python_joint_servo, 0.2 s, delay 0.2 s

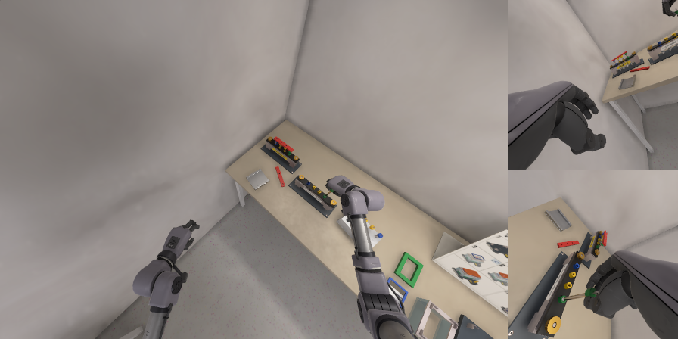R joints 5 20 94 30 -59 -41, 522 -379 197, 18 -23 -96, 82 57 1, 12, tips 15 33 124, 22 60 125, 5 59 125, -12 43 56, -28 40 51. L joints -38 9 127 22 -33 -18, 324 255 208, 33 -9 -94, -91 24 -34, 38, tips 15 -20 125, 23 -73 125, 5 -73 125, -11 -40 66, -27 -37 59. Torso joints 723. Base. Head 0 62. Camera 224 0 968, 47 0 -88, 0 -100 0
right.servo_j([0.084, 0.354, 1.648, 0.526, -1.032, -0.715])
right.gripper.move(0.012)
right.move_thumb(0.015, 0.033, 0.124)
right.move_index(0.022, 0.060, 0.125)
right.move_middle(0.005, 0.059, 0.125)
right.move_ring(-0.012, 0.043, 0.056)
right.move_little(-0.028, 0.040, 0.051)
left.servo_j([-0.659, 0.160, 2.213, 0.385, -0.575, -0.311])
left.gripper.move(0.038)
left.move_thumb(0.015, -0.020, 0.125)
left.move_index(0.023, -0.073, 0.125)
left.move_middle(0.005, -0.073, 0.125)
left.move_ring(-0.011, -0.040, 0.066)
left.move_little(-0.027, -0.037, 0.059)
torso.move(0.723)
base.move(0.000, 0.000, 0.000)
head.move(-0.001, 1.081)

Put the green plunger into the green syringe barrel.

right.servo_j([0.096, 0.321, 1.526, 0.536, -0.938, -0.787])
right.gripper.move(0.000)
right.move_thumb(0.017, 0.053, 0.117)
right.move_index(0.021, 0.049, 0.122)
right.move_middle(0.005, 0.050, 0.121)
right.move_ring(-0.012, 0.042, 0.056)
right.move_little(-0.027, 0.040, 0.051)
left.move_thumb(0.015, -0.021, 0.125)
left.move_index(0.022, -0.073, 0.125)
